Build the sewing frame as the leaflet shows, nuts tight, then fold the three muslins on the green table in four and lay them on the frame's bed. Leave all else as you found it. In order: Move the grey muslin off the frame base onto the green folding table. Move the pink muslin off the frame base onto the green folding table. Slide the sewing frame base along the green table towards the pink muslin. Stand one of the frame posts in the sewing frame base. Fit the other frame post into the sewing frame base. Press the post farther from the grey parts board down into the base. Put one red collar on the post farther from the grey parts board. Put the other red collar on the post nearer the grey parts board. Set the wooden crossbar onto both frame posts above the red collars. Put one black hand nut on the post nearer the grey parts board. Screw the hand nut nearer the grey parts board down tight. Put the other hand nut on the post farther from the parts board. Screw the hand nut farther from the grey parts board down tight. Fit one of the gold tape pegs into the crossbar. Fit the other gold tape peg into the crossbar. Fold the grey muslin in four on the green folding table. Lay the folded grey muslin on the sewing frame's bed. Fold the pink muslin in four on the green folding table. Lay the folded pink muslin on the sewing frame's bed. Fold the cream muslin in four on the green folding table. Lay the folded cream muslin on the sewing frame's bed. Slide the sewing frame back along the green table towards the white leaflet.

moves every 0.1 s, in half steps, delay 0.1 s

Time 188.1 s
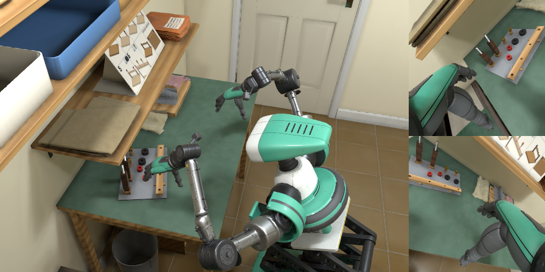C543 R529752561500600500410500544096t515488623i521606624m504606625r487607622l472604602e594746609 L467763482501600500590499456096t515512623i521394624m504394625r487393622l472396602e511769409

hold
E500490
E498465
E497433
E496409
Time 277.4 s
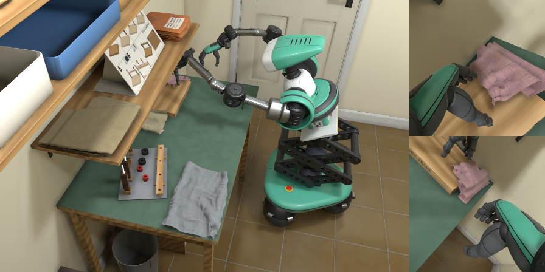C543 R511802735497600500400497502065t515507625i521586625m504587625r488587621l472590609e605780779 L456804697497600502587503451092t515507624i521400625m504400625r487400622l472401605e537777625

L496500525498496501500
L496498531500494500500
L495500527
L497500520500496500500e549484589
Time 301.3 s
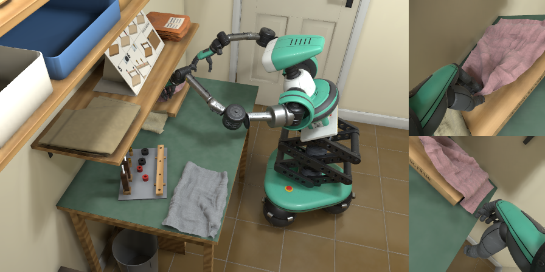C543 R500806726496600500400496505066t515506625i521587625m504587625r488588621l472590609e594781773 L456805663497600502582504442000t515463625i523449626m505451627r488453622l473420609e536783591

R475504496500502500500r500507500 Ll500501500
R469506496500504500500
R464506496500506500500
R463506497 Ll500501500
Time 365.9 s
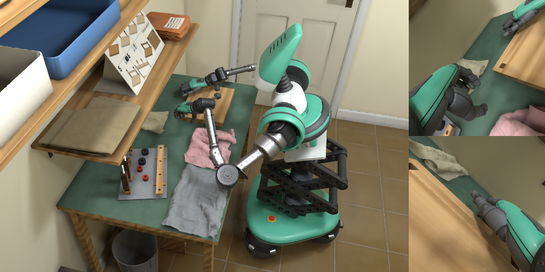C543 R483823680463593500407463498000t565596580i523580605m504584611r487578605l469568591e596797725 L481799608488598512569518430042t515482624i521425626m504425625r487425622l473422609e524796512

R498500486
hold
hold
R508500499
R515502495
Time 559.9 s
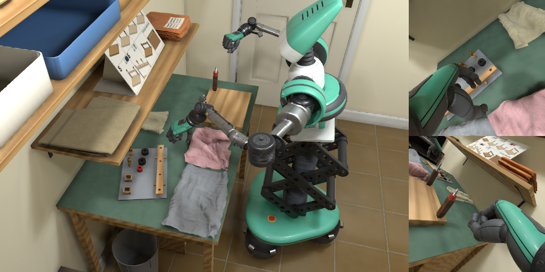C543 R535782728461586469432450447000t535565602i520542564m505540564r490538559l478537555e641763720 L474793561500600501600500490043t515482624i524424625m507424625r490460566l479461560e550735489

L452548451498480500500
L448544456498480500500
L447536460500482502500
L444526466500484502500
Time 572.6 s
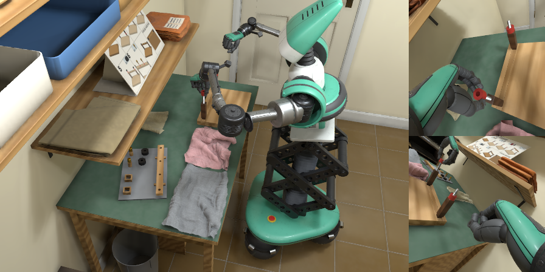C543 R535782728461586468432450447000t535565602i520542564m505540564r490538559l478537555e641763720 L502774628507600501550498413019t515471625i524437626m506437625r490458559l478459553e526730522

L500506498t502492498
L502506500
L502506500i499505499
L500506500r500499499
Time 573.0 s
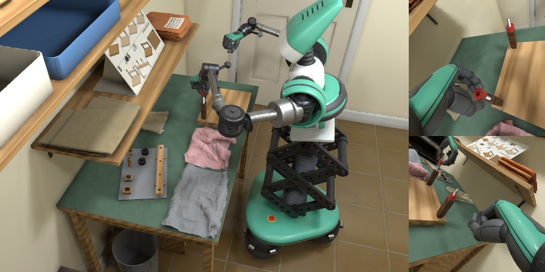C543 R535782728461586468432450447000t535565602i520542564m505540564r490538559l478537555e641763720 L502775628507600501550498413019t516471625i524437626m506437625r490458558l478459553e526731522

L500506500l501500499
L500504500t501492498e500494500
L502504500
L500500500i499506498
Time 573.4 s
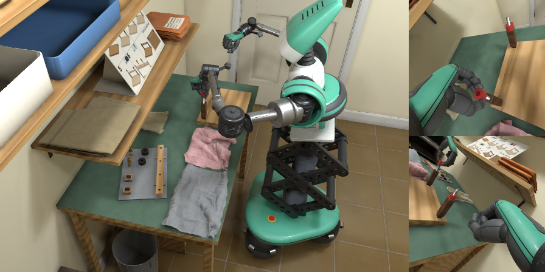C543 R535782728461586469432450447000t535565602i520542564m505540564r490538559l478537555e641763720 L502777628507600501550497413019t516471624i524437626m506437625r490457557l478459552e526731522

hold
Lt501491498r500500499
hold
hold
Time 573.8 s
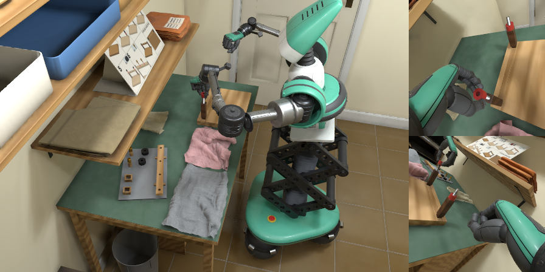C543 R535782728461586468432450447000t535565602i520542564m505540564r490538559l478537555e641763720 L502777628507600501550498413018t516471624i524438626m506437625r490457557l479459552e526730522

L502504500
L502508500
L500514500
L500516500
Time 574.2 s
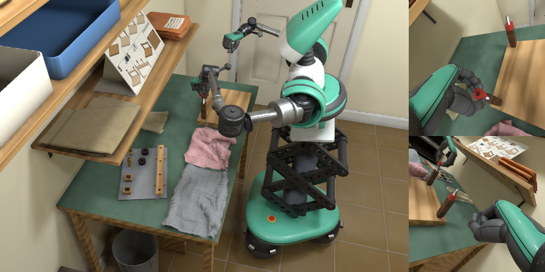C543 R535782728461586468432450447000t535565602i520542564m505540564r490538559l478537555e641763720 L502778628507600501550498413018t515471624i524438626m506437625r490457556l479459552e526731522

L500518500
L502516500
L502516500
L500516500
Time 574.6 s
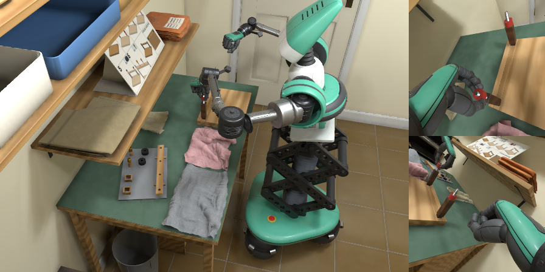C543 R535782728461586468432450447000t535565602i520542564m505540564r490538559l478537555e641763720 L502781628507600501550498413018t515471625i524438626m506437625r490457556l479459552e526732522

L500518500
L500518500
L502514500
L502510500
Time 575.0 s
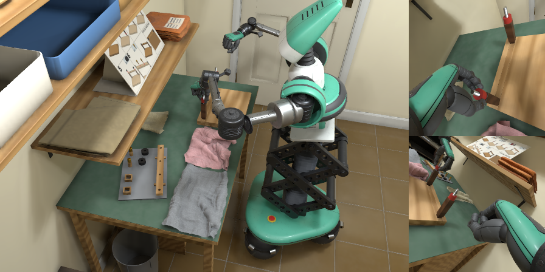C543 R535782728461586468432450447000t535565602i520542564m505540564r490538559l478537555e641763720 L502785628507600501550498413018t515471625i524438626m506437625r490457556l479459552e526734522

L500506500
hold
hold
hold
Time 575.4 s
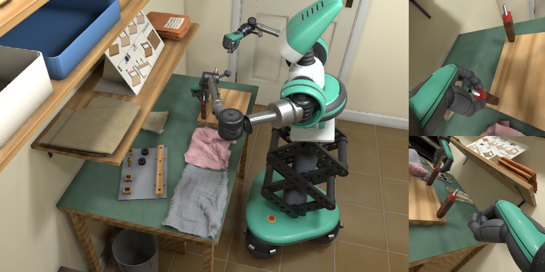C543 R535782728461586469432450447000t535565602i520542564m505540564r490538559l478537555e641763720 L502786628507600501550498413018t515471625i524438626m506437625r490457556l479459552e526735522

L500500502
L503500504
L503500504
L503502504
L501502504
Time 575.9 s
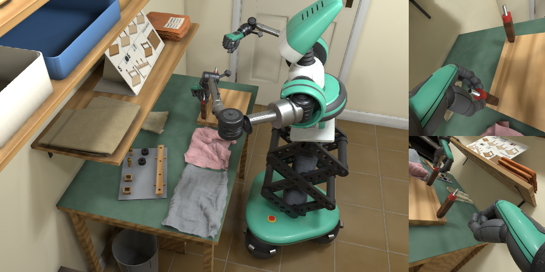C543 R535782728461586469432450447000t535565602i520542564m505540564r490538559l478537555e641763720 L502786629507600501550498413018t515471625i524438626m506437625r490457556l479459552e525735522

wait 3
L500500500t501495499i499503499m500501499
Lt499500500i500501500m500501500
L500498500t500501500i500499500m500499500
Lt500502500i500498500m500498500
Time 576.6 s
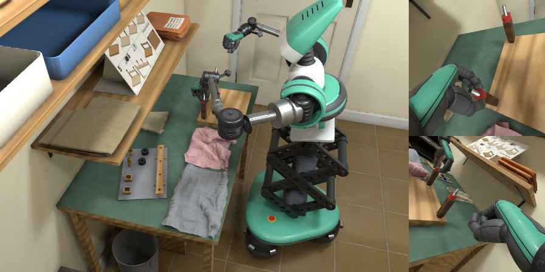C543 R535782728461586468432450447000t535565602i520542564m505540564r490538559l478537555e641763720 L502786629507600501550498413019t515472625i524437626m506437624r490457556l479459552e525735523

Lt500502500i500497500m500497500
Lt500503500i500497500m500497500
Lt500507500i500491500m500491501r500501502l500501502
Lt500510500i499488500m500488501r500502506l501503503
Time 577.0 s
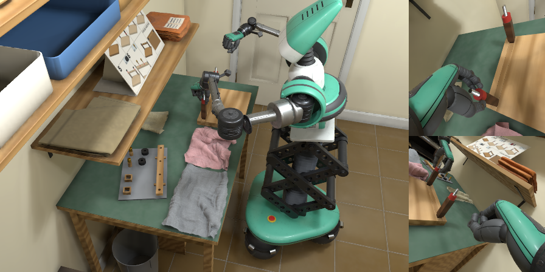C543 R535782728461586468432450447000t535565602i520542564m505540564r490538559l478537555e641763720 L502786629507600501550498413025t515474625i525434626m506434625r490457556l479459552e525735523

Ll500502505
Lm500495500r500501503l500500504
Lr500500502l500500503
Lr500500502
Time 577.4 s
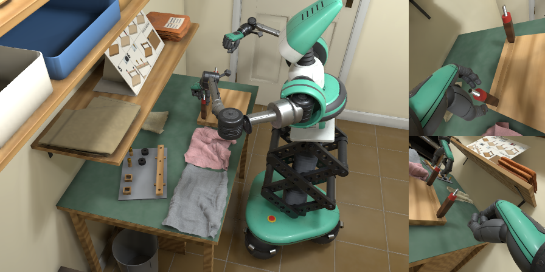C543 R535782728461586468432450447000t535565602i520542564m505540564r490538559l478537555e641763720 L502786629507600501550498413046t515483625i524423626m506422626r490459562l478461556e525735523

L502498500r500500503l500500502
L502488500
L500472500500500502500r500500502l500500502
L500456500499500504500
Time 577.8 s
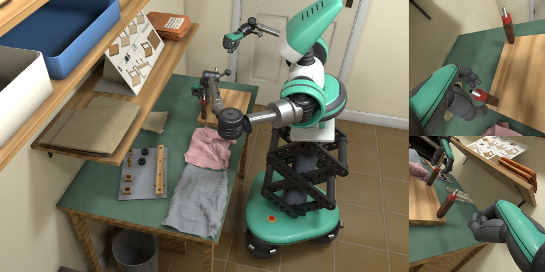C543 R535782728461586468432450447000t535565602i520542564m505540564r490538559l478537555e641763720 L502785629507600501550498413047t515484625i524423626m506422625r490460565l478461559e525734523

L502448500499500506500e502470500
L502446500499498508500
L501454496499496508500
L496468476499488506500
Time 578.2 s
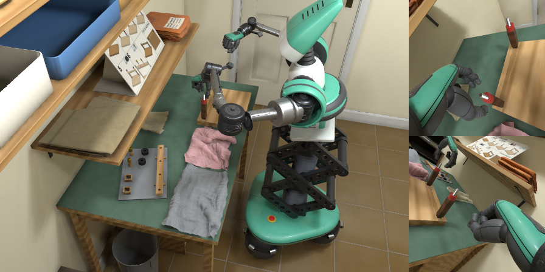C543 R535782728461586468432450447000t535565602i520542564m505540564r490538559l478537555e641762720 L502774629502600501551500414047t515484625i524423626m506422625r490460566l478461560e526729523

L488480449498480502500
L480488424500476500500
L478492412500476500500
L478496414500474500500e536496436
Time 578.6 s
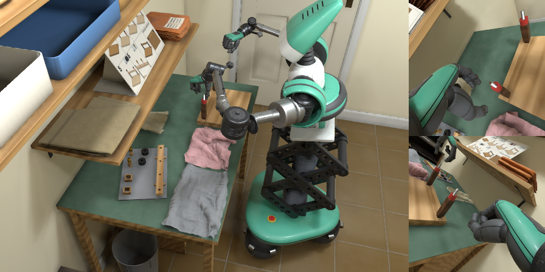C543 R535782728461586468432450447000t535565602i520542564m505540564r490538559l478537555e641762720 L499771618500600501562501422047t515484625i524423626m506422625r490460566l478461560e529728516

L480502422500474500500
L479508428500474500500
L479518430500474498500
L475522433500472498500
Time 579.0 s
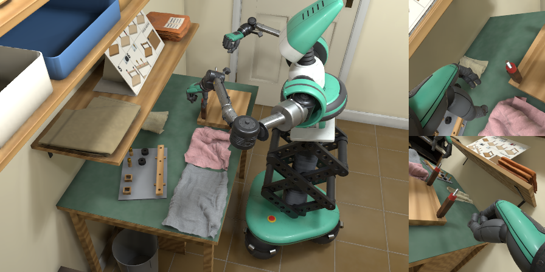C543 R535782728461586468432450447000t535565602i520542564m505540564r490538559l478537555e641762720 L495772602499600501576501435047t515484625i524423626m506422625r490460566l478461560e536728503

L475526433498472500500
L475528433498472500500
L474532435500474500500
L472534438500474500500
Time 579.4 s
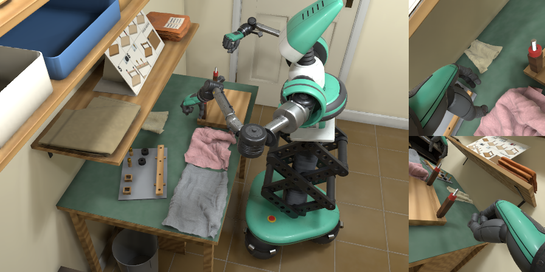C543 R535782728461586468432450447000t535565602i520542564m505540564r490538559l478537555e641762720 L489777588500600500587500451047t515484625i524423626m506422625r490460566l478461560e542731496

L472536438500472500500
L472534438500472500500
L472534438498474500500
L470532440498478500500
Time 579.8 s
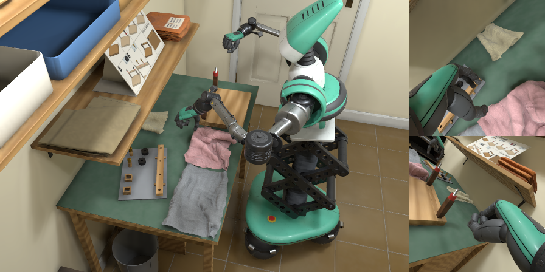C543 R535782728461586468432450447000t535565602i520542564m505540564r490538559l478537555e641762720 L483785575500600501595500469047t515484625i524423626m506422625r490460566l478461560e548734491

L466534441500480500500e516502487
L463536443500482500500e514500488
L461538443500484500500
L459540446500484500500
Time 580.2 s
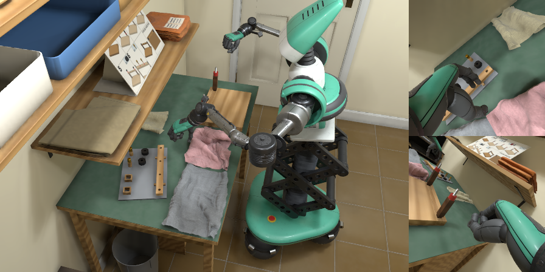C543 R535782728461586469432450447000t535565602i520542564m505540564r490538559l478537555e641762720 L476792563500600500598500482047t515484625i524423626m506422625r490460566l478461560e551735489

L455540448500484500500
L452538451498484502500
L452538453498484502500
L451534457500486500500
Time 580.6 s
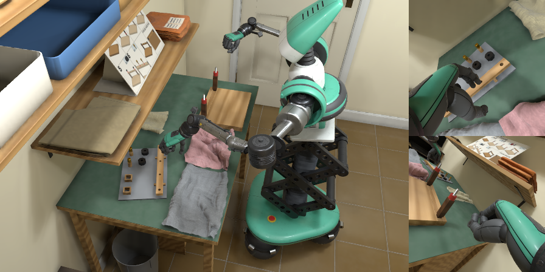C543 R535782728461586469432450447000t535565602i520542564m505540564r490538559l478537555e641762720 L467800552500600500600500493047t515484625i524423626m506422625r490460566l478461560e551737489

L451532461500486500500
L455526471500488500500
L460520478500490502500
L468512487500494502500
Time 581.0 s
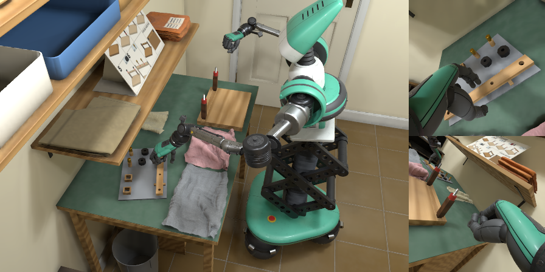C543 R535782728461586469432450447000t535565602i520542564m505540564r490538559l478537555e641762720 L457807545501600501600499503047t515484625i524423626m506422625r490460566l478461560e547739492

L478510489498496502500
L489504496
L496502499500498500500
hold
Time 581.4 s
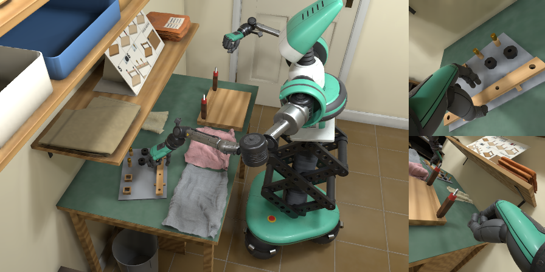C543 R535782728461586469432450447000t535565602i520542564m505540564r490538559l478537555e641762720 L453809543500600500600500505047t515484625i524423626m506422625r490460566l478461560e545740494

hold
L502504500
L502510498
L502514498
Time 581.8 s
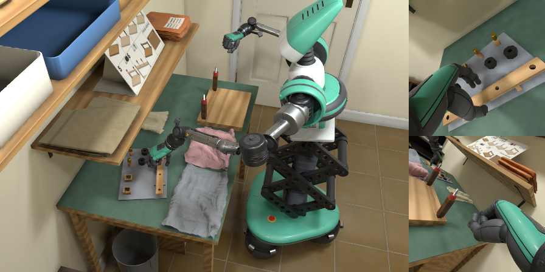C543 R535782728461586468432450447000t535565602i520542564m505540564r490538559l478537555e641762720 L453809543500600500600500506047t515484625i524423626m506422625r490460566l478461560e545740494

L502516500
L502518500e496498503
L500518500
L498516500
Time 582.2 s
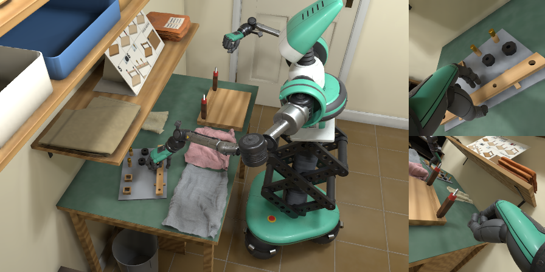C543 R535782728461586469432450447000t535565602i520542564m505540564r490538559l478537555e641762720 L453813543500600500600500506047t515484625i524423626m506422625r490460566l478461560e544740494

L500514500
hold
L502502500
hold
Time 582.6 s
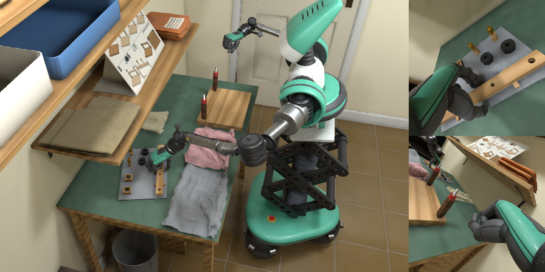C543 R535782728461586469432450447000t535565602i520542564m505540564r490538559l478537555e641762720 L453815543500600500600500506047t515484625i524423626m506422625r490460566l478461560e544741495

hold
Lt500496500i500504500m500503500
Lt500494500i500506500m500505500
Li500506500m500505500
Lt500495500i500506500m500505500
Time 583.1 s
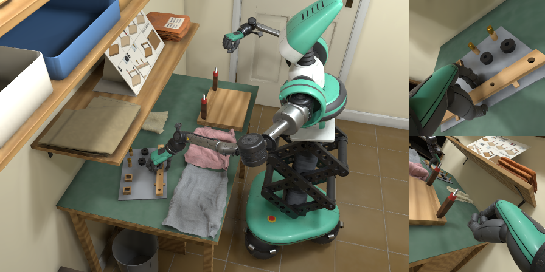C543 R535782728461586468432450447000t535565602i520542564m505540564r490538559l478537555e641762720 L453815543500600500600500506041t515481625i524426626m506425625r490460566l478461560e544741495

Lt500495500i500506500m500505500
Lt500495500i500506500m500505500
Lt500494500i500507500m500505500
Lt500494500i500507500m500505500
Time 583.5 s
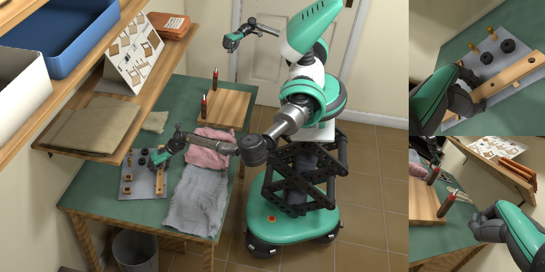C543 R535782728461586469432450447000t535565602i520542564m505540564r490538559l478537555e641762720 L453815543500600500600500506028t515475625i524433626m506431625r490460566l478461560e544741495

Lt500499499i500501499m500505500
Lt500497499i500503499m500501500
Lt501492498i499506498m500502499l501500499
Lt501486497i499508498m500503498r500500497l501500497
Lt501485497i499508498m500505498
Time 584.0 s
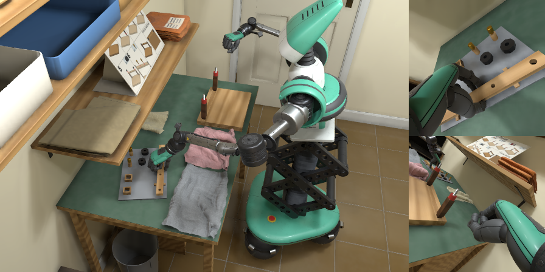C543 R535782728461586468432450447000t535565602i520542564m505540564r490538559l478537555e641762720 L453815543500600500600500506025t515475625i524436626m506435626r490460566l478461560e544741495

Lr500500497
Lr500500497l501500497
hold
hold
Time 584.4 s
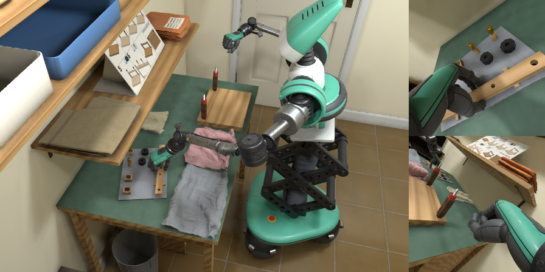C543 R535782728461586468432450447000t535565602i520542564m505540564r490538559l478537555e641762720 L453815543500600500600500506023t514474625i524436626m506435625r490460562l479461556e544741495

Lt502487497r500500497l500500498
hold
hold
Lr499499498l500499498
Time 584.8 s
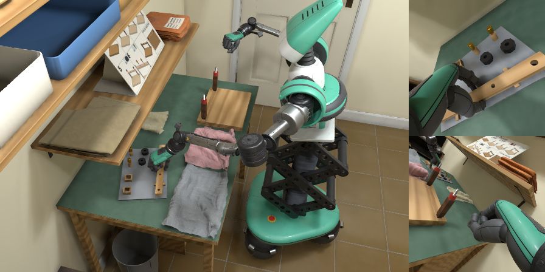C543 R535782728461586468432450447000t535565602i520542564m505540564r490538559l478537555e641762720 L453815543500600500600500506023t514474625i524436626m506435625r491460558l479461553e544741495

hold
hold
Lr500499499l500499499
hold
hold
Li499506499r500499499l501500502
hold
hold
Ll501500502
hold
Ll501500502
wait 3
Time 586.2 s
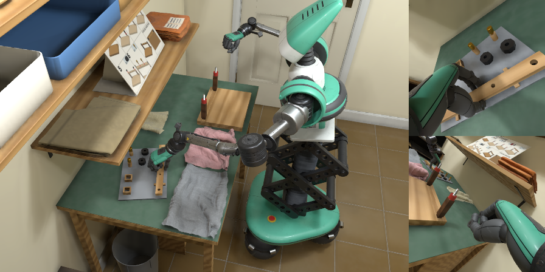C543 R535782728461586468432450447000t535565602i520542564m505540564r490538559l478537555e641762720 L453815543500600500600500506023t515474625i524436626m506435625r490458556l479459555e544741495

L500494500
L500488500
L500484500
L500482500
L500480500
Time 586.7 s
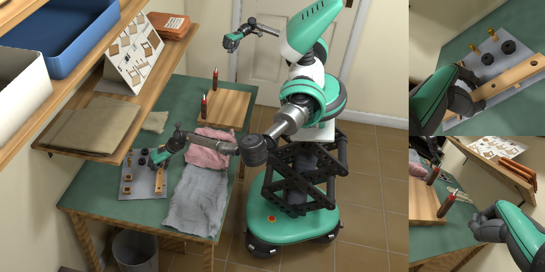C543 R535782728461586468432450447000t535565602i520542564m505540564r490538559l478537555e641762720 L453814543500600500600500506023t515474625i524435626m506435625r490458556l479459555e544740495

L500480500
L500484500
L500486500
hold
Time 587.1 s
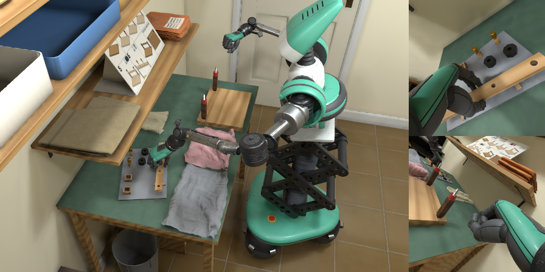C543 R535782728461586468432450447000t535565602i520542564m505540564r490538559l478537555e641762720 L453810543500600500600500506023t515474625i524435626m506435625r490458556l479459555e545739494

L500496500
hold
hold
L509496503
L517492503500502500500
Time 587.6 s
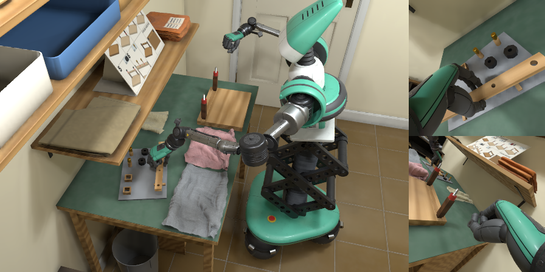C543 R535782728461586469432450447000t535565602i520542564m505540564r490538559l478537555e641762720 L453809543500600500600500506023t515474625i524435626m506435625r490458556l479459555e545739494

L525488504500504500500
L532484507500504500500
L538480512500504500500
L545476513500506500500
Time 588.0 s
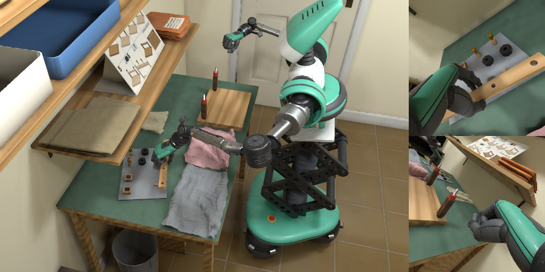C543 R535782728461586468432450447000t535565602i520542564m505540564r490538559l478537555e641762720 L459807545500600500600500504023t515474625i524435626m506435625r490458556l479459555e547739491

L548472519500506500500
L548468523500508500500
L545464527500508500500
L541460530500508498500
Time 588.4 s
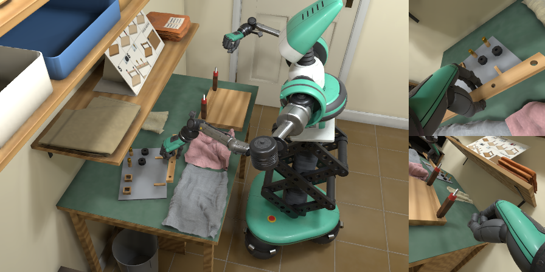C543 R535782728461586468432450447000t535565602i520542564m505540564r490538559l478537555e641762720 L468801548499600500600501499023t515474625i524435626m506435625r490458556l479459555e552737487

L538452535500506498500
L536448537500506498500
L537446539500506500500
L535442539502508500500
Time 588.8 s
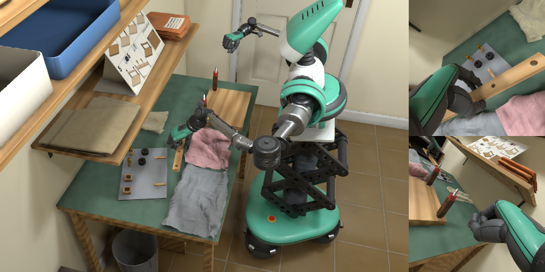C543 R535782728461586468432450447000t535565602i520542564m505540564r490538559l478537555e641762720 L476791556500600500600500494023t515474625i524435626m506435625r490458556l479459555e554736486

L533442541e494482503
L531444544500506498500
L530448546500508500500
L526454547500508500500
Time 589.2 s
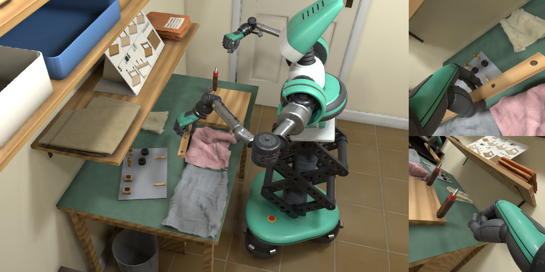C543 R535782728461586469432450447000t535565602i520542564m505540564r490538559l478537555e641762720 L483779564500600500599500489023t515474625i524435626m506435625r490458556l479459555e553733487

L522460549500506500500
L520466551500506498500
L519476556500506498500
L515480558500504500500e465484532
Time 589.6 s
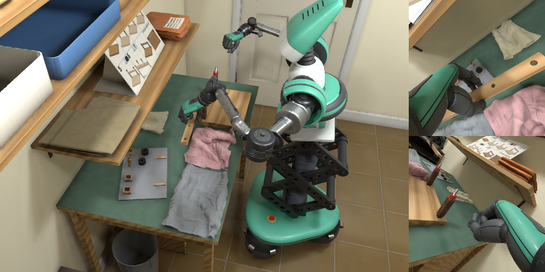C543 R535782728461586469432450447000t535565602i520542564m505540564r490538559l478537555e641762720 L488772575500600500599500485023t515474625i524435626m506435625r490458556l479459555e548730491

L516482560500504500500e463482536
L516482562
L518484564500502500500
L519484566500504500500
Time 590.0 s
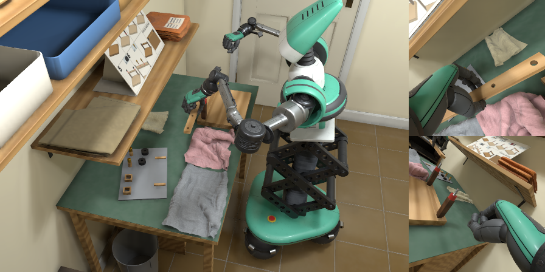C543 R535782728461586469432450447000t535565602i520542564m505540564r490538559l478537555e641763720 L491768587500600500598500482023t515474625i524435626m506435625r490458556l479459555e540727498

L519486568
L517488570502504500500
L517490572e467484560
L519492572500504502500e470482564
